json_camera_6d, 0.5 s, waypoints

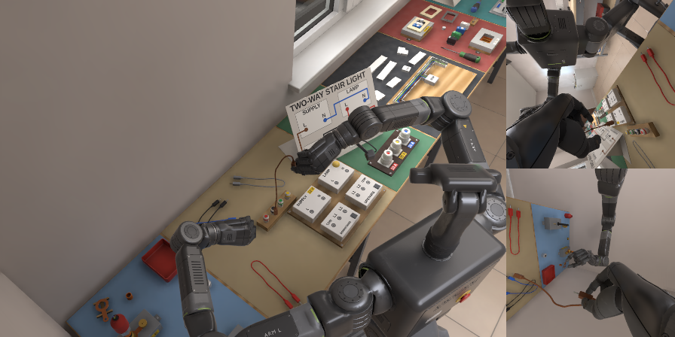R 123 -9 1227, -75 14 65, -37 73 -58, 0, tips 17 36 125, 16 58 126, 6 45 62, -10 43 56, -22 42 51. L -25 173 1273, 25 -22 94, -96 -20 21, 15, tips 15 -26 124, 15 -68 125, 7 -44 74, -10 -40 66, -21 -39 60. Base. Camera 1379, -3 -63 -78
{"right": {"position": [0.123, -0.009, 1.227], "rotation": [0.554, 0.673, 0.490, -0.369, 0.726, -0.580], "gripper": 0.000, "thumb": [0.017, 0.036, 0.125], "index": [0.016, 0.058, 0.126], "middle": [0.006, 0.045, 0.062], "ring": [-0.010, 0.043, 0.056], "little": [-0.022, 0.042, 0.051]}, "left": {"position": [-0.025, 0.173, 1.273], "rotation": [-0.144, 0.956, 0.257, -0.958, -0.200, 0.206], "gripper": 0.015, "thumb": [0.015, -0.026, 0.124], "index": [0.015, -0.068, 0.125], "middle": [0.007, -0.044, 0.074], "ring": [-0.010, -0.040, 0.066], "little": [-0.021, -0.039, 0.060]}, "base": [0.000, 0.000, 0.000]}

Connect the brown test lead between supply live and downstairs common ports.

{"right": {"position": [0.125, -0.010, 1.228], "rotation": [0.556, 0.673, 0.488, -0.370, 0.726, -0.580], "gripper": 0.000, "thumb": [0.017, 0.044, 0.122], "index": [0.017, 0.048, 0.123], "middle": [0.006, 0.045, 0.063], "ring": [-0.010, 0.042, 0.056], "little": [-0.021, 0.041, 0.052]}, "left": {"position": [0.035, 0.163, 1.304], "rotation": [-0.186, 0.934, 0.305, -0.927, -0.269, 0.260], "gripper": 0.016, "thumb": [0.015, -0.026, 0.124], "index": [0.015, -0.069, 0.125], "middle": [0.007, -0.044, 0.074], "ring": [-0.010, -0.040, 0.065], "little": [-0.021, -0.039, 0.060]}, "base": [0.000, 0.000, 0.000]}
